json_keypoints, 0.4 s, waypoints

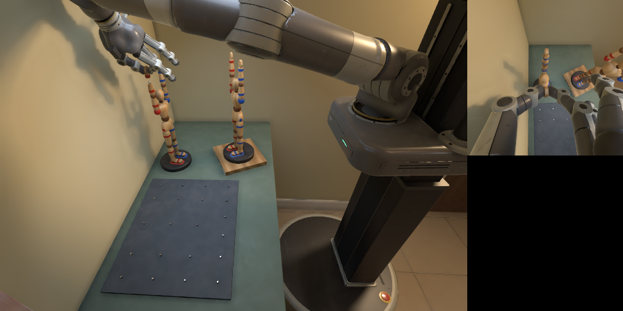R 743 -165 439, -9 -54 -84, -99 13 2, 1, tips 0 -12 175, 30 94 176, 0 12 178, -30 94 176. Base. Camera 432 596 692, 4 -77 -63, -100 -2 -4
{"arm": {"points": [753.5, -100.5, 539.9, 753.1, -166.3, 439.0, 732.3, -163.5, 439.5], "thumb": [0.0, -12.3, 175.3], "index": [30.3, 94.2, 176.3], "middle": [0.0, 12.0, 178.0], "ring": [-30.3, 93.9, 176.0]}, "base": [0.0, 0.0, 0.000]}

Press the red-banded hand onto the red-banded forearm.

{"arm": {"points": [752.9, -100.0, 538.4, 752.4, -166.0, 437.6, 732.5, -163.3, 438.0], "thumb": [0.0, 9.2, 164.8], "index": [30.3, 94.3, 176.2], "middle": [0.0, -22.8, 159.2], "ring": [-30.3, 94.0, 175.9]}}
